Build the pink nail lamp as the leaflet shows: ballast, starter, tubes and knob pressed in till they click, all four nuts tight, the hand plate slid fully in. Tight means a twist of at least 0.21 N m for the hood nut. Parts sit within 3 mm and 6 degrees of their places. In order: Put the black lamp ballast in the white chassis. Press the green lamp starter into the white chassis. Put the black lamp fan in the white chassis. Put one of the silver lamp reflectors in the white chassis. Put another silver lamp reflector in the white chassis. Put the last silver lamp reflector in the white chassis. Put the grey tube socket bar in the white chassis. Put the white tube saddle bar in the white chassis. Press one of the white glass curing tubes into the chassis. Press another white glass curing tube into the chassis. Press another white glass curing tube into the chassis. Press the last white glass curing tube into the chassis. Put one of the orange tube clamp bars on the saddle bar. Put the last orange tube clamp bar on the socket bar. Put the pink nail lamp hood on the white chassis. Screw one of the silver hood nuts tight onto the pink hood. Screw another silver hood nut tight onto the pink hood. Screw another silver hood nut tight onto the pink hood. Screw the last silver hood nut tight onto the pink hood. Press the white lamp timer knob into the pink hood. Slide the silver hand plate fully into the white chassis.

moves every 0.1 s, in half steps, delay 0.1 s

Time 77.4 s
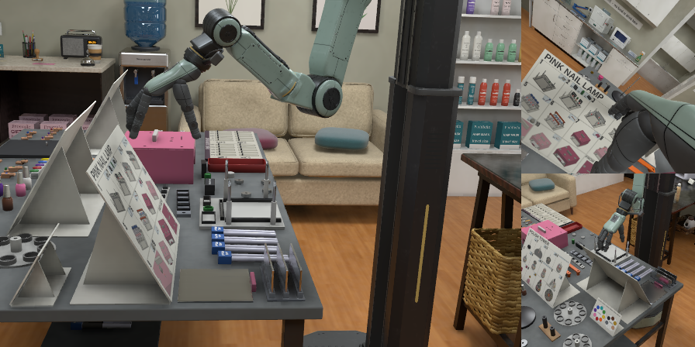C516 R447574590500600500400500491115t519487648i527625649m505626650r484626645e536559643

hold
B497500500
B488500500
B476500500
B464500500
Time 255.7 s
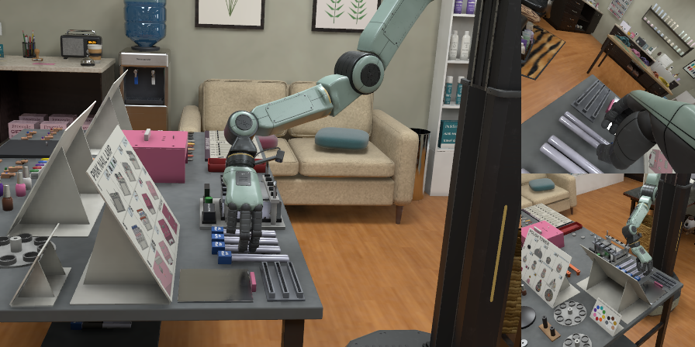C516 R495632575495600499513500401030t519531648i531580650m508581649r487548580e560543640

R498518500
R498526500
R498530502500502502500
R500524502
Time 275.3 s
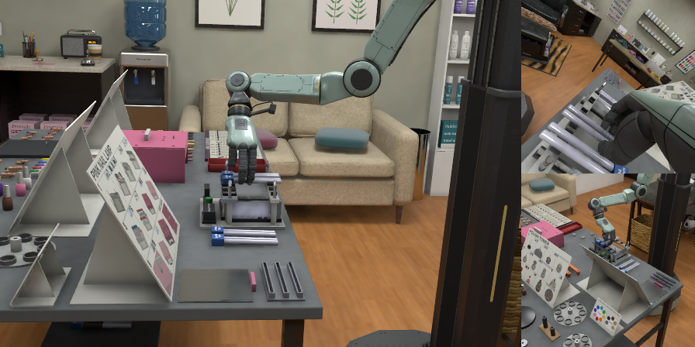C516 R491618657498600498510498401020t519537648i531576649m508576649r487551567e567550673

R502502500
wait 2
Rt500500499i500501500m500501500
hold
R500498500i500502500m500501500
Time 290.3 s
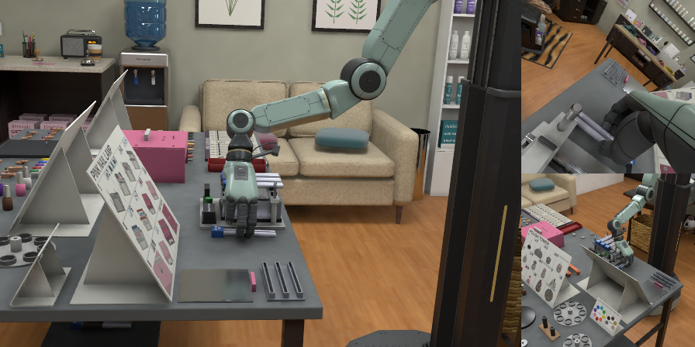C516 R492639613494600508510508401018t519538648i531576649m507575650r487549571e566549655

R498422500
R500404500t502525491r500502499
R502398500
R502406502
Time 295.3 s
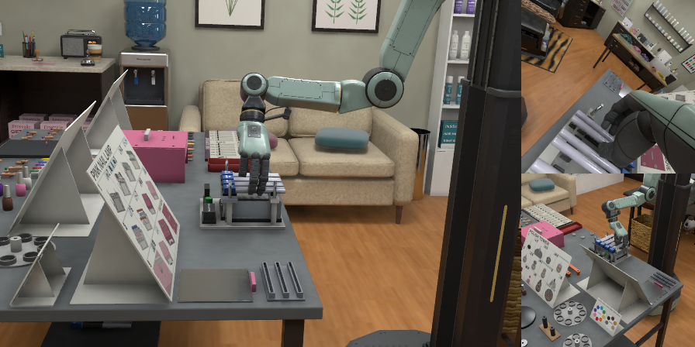C516 R498618636493600504510505401023t518535648i531578649m507578650r487552568e580555665

R498470502
R483454504500508500500t500499500m500501500r500498504
R469448511500516500500t500498500r500499506
R452456517498526498500r500499506
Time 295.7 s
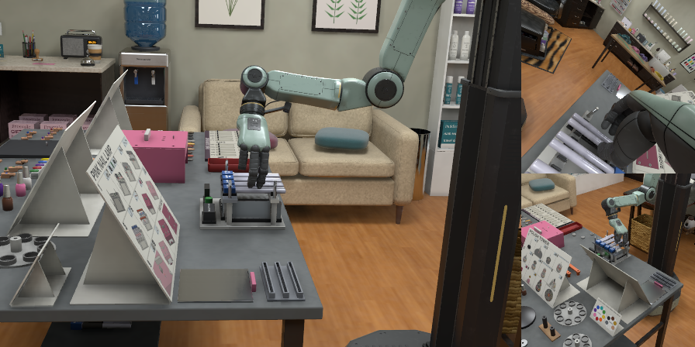C516 R497612636492600504507505400024t519535648i531578649m507578650r487551569e580555665

R440468522496534500500t501499501i500501501m501501500r500499506
R433478524498536500500r500498505
R433484524498536500500t501500500r500498504
R433486524498536502500r500499503
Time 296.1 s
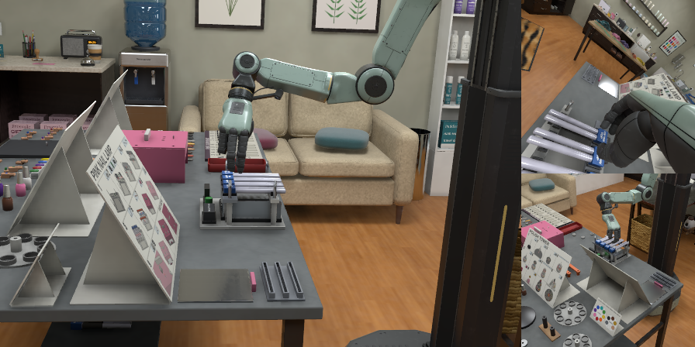C516 R485604641494600504484503401027t519533649i531579650m508579650r487549577e573553666

R433486524498536502500
R433484524498536502500
R433486524498536502500
R433486524498536502500
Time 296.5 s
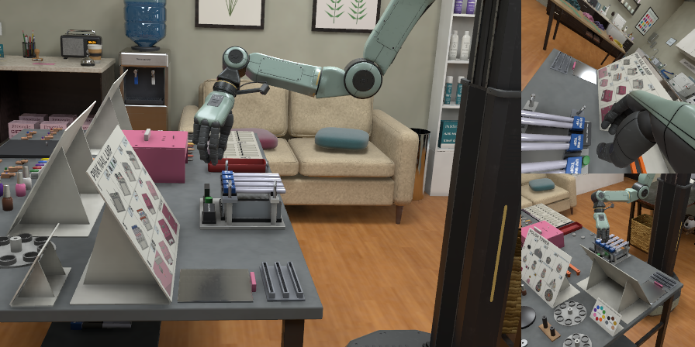C516 R469601646496600503457501410027t519533648i531579650m508579650r487548580e566549668

R433486524498536502500
R433486524498536502500
R435486524498536502500
R433486524498538502500
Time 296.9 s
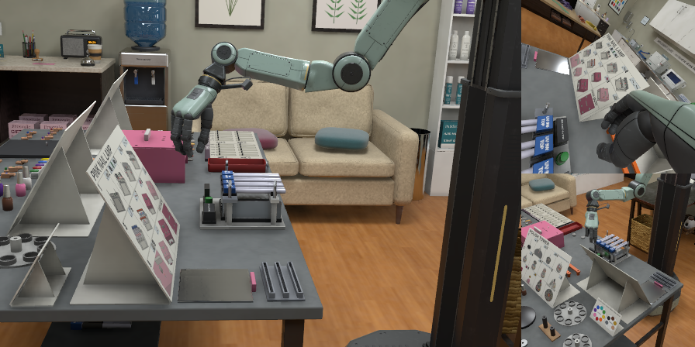C516 R454598651497600502433500425027t519533648i531579650m508579650r487548580e558545669

R433486524498538502500
R433486524500536502500
R433486524500536502500
R433486524498536502500
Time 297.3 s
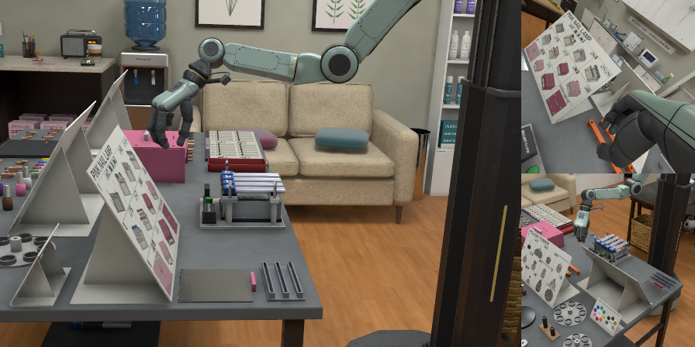C516 R439594657498600501415498447027t519533648i531579650m508579650r487548580e550540670

R435486524498536502500
R438488522500534502500
R442492521500532502500
R452498516500528502500
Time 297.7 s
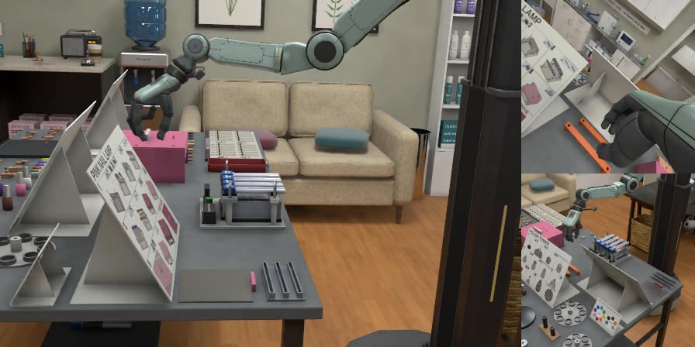C516 R425592662498600499404498473027t519533648i531579650m508579650r487548580e539531670

R463502510500520502500
R475508506502512502500
R487510505502508502500
R496508502
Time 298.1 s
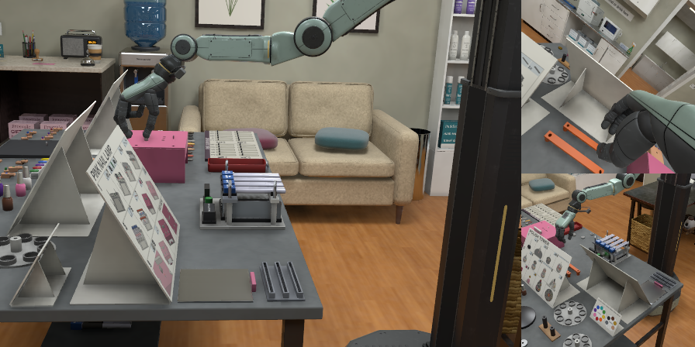C516 R416592665498600499401498489027t519533648i531579650m508579650r487548580e532523669

hold
hold
hold
R500504500
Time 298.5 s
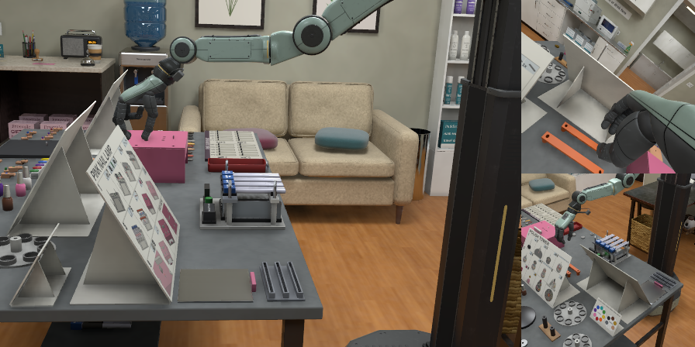C516 R416593665497600500401497490027t519533648i531579650m508579650r487548580e532523669

R500512500e502514500
R500526500e502530500
R502538500e502542500
R500546500e500540500
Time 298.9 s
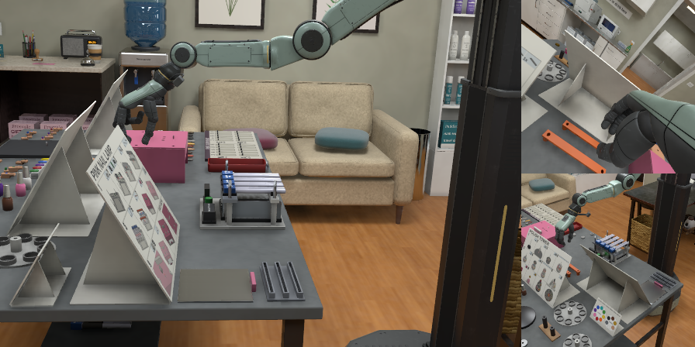C516 R416597665497600500401497490027t519533648i531579650m508579650r487548580e532526669

R500552500e498538500
R500546500e498538500
R500540500e500540500
R500538500e500542500
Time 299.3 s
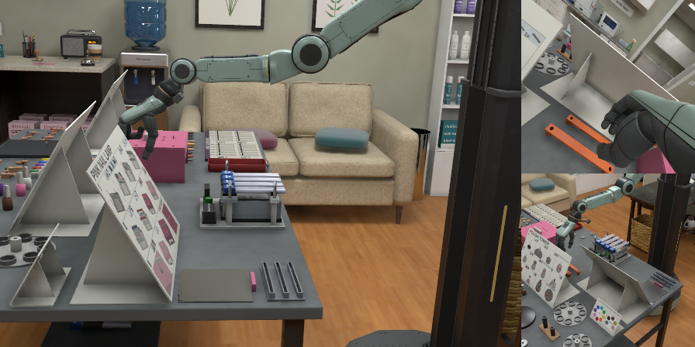C516 R416608665497600500401497490027t519533648i531579650m508579650r487548580e531535669

R500542500e500542500
R500540500e502542500
R500540500e502542500
R500542500e500542500
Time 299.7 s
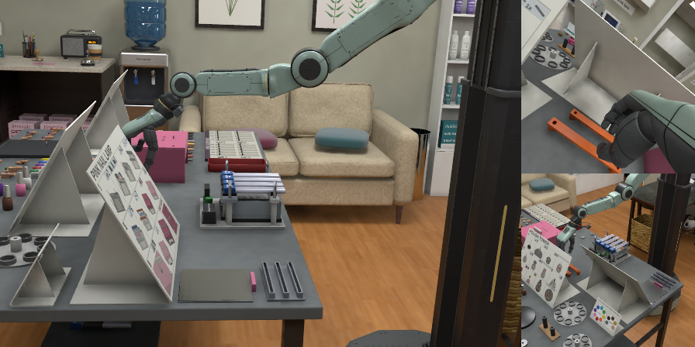C516 R415617665497600500401497490027t519533648i531579650m508579650r487548580e531544669

R500542500e500542500
R500540500e502542500
R500532500e504544500
R500520500e504536500
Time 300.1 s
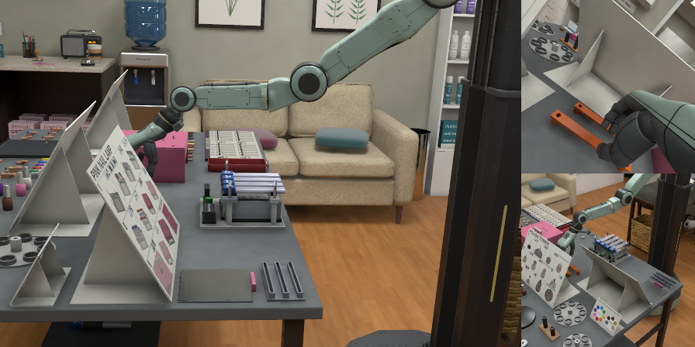C516 R416626665497600500401497490027t519533648i531579650m508579650r487548580e531553669

hold
hold
hold
hold
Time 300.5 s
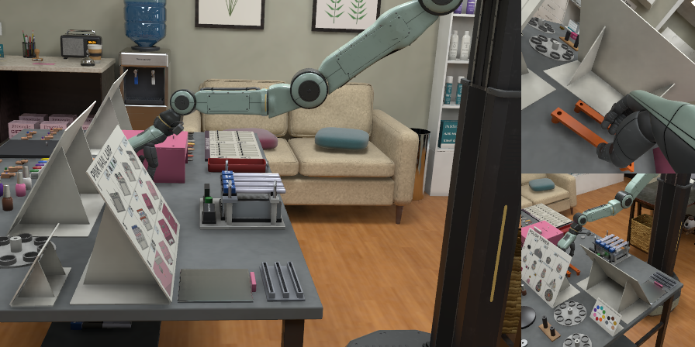C516 R416628665497600500401497490027t519533648i531579650m508579650r487548580e532558669

hold
R502500500
hold
hold
hold
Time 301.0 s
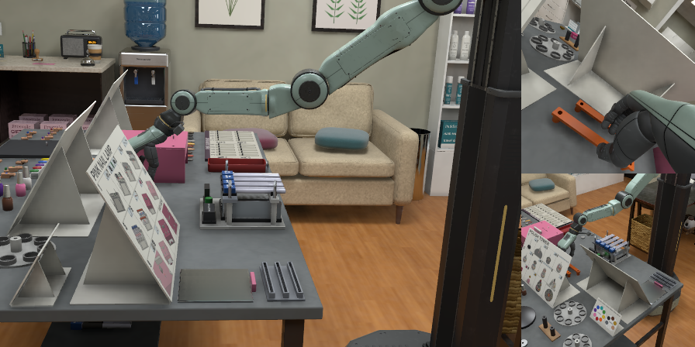C516 R416628666497600500401497490027t519533648i531579650m508579650r487548580e532558669

hold
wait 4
R501508494
R499516490500500502500
R499526490
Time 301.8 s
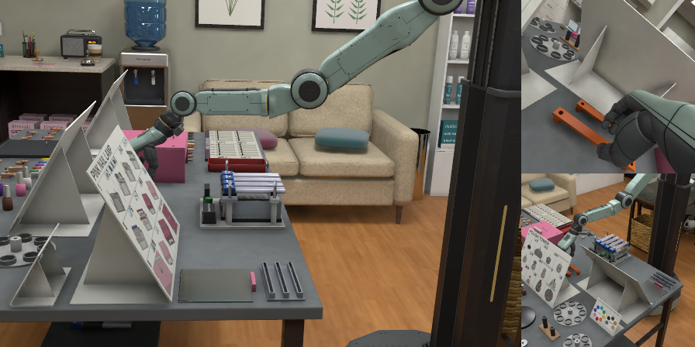C516 R416629665497600500401497490027t519533648i531579650m508579650r487548580e532558669

R501530492
R501526494
R500516498
R500506500
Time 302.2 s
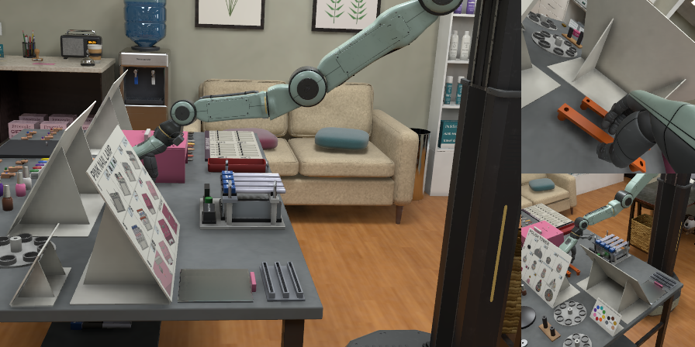C516 R416635663496600500401496490027t519533648i531579650m508579650r487548580e531557668

hold
hold
Rt500503500i500495500m500496500
Rt500504500i500494500m500495500
Rt500504500i500493500m500495500
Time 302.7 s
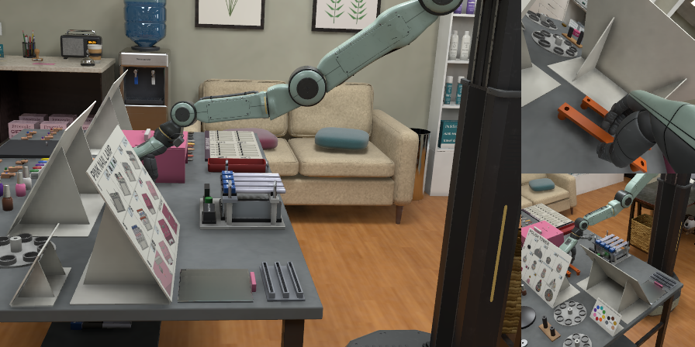C516 R416635663496600500401496490023t520535648i531577650m508577650r487548580e530556668

Rt500504500i500493499m500494499
Rt500499500i500498499m500495500
Rt500501500i500498499m500499500
Rt501507498i499496499m499499499r500500499
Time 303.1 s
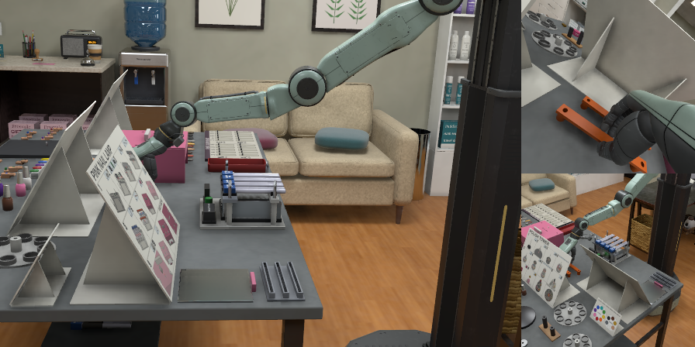C516 R416635663496600500401496490018t519535649i531572650m509572650r487548580e530556668

Rt501513497i499494499m499497498r500500496
Rt501516496i499492498m499494497
Rt501514496r500500496
Rt501514496i499491497m500493497r500500497
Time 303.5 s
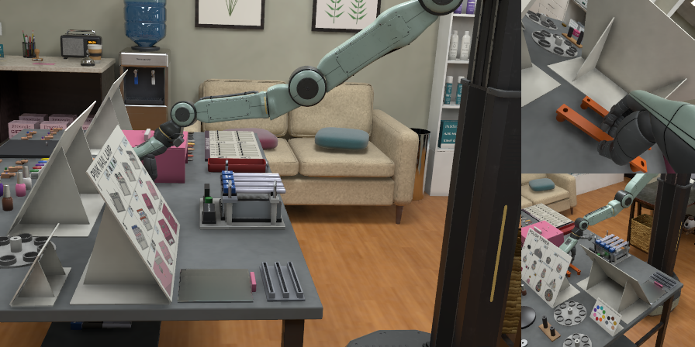C516 R416635663496600500401496490015t519538648i531571650m508572650r487548576e530556668

Rr500500497
Rr500500497
Rr500501497
hold
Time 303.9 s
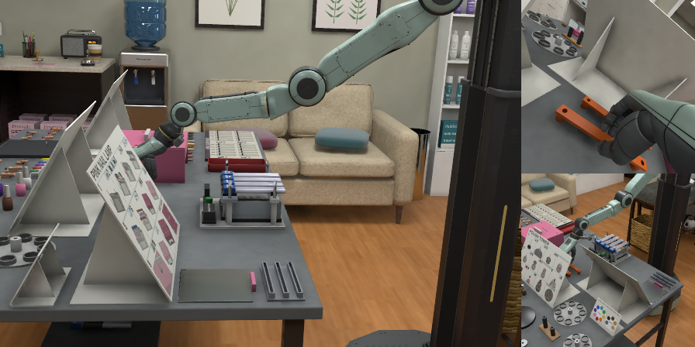C516 R416635663496600499401496490015t519537648i531571650m508572650r487548572e530556668

R500492500r500501497
R500480500
R504462498
R512446499t502514496r500501498
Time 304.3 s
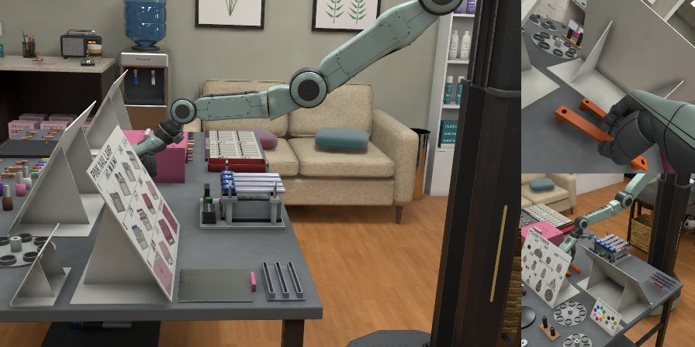C516 R416632663496600500401496490015t519537648i531571650m508572650r487550569e531557668

R518438498
R530442497
R543450496
R551456495
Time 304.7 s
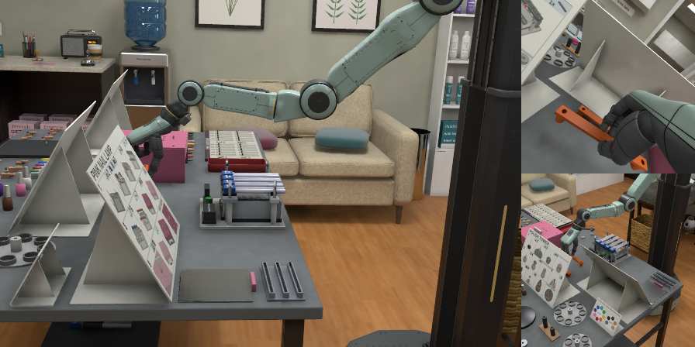C516 R421619663495600500401495490015t519537648i531571650m508572650r487551567e538565668

R563462492
R575468491
R583472490
R591472491
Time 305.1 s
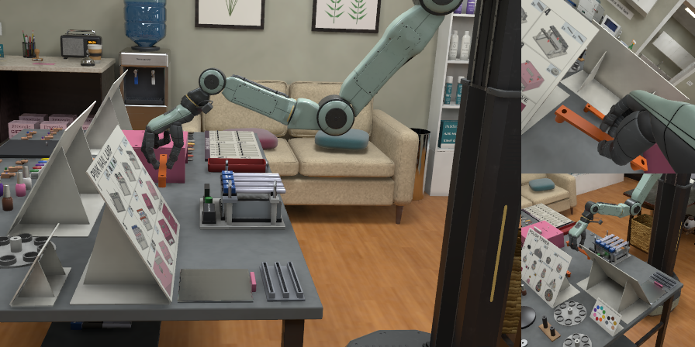C516 R436611661495600500401495490015t519537648i531571650m508572650r487551567e550575667

R595472491
R597474489
R597476489
R599480489
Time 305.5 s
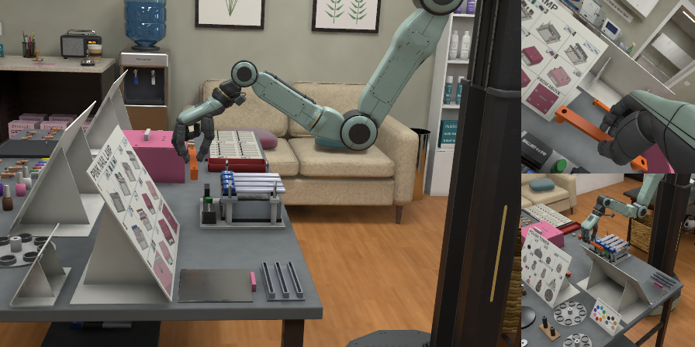C516 R458604659495600500401495490015t519537648i531571650m508572650r487551567e566585666

R599482489
R599484489
R599486489
R599488489
